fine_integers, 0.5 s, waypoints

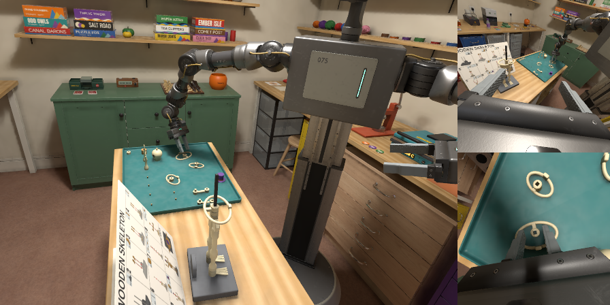R 72 -678 54, 6 47 -88, 99 -15 -1, 35. L 526 183 467, -13 -95 -28, -99 13 0, 110. Base. Camera 1179 77 726, -81 -36 -45, -44 89 8
7217,-67755,5392,-21026,-18022,-5200,3542,52612,18260,46742,13021,-14803,9762,11000,0,0,0

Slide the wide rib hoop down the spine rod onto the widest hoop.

7257,-67873,2241,-20983,-18161,-5265,3541,52620,18299,46723,13019,-14801,9763,11000,-2,-12,-3
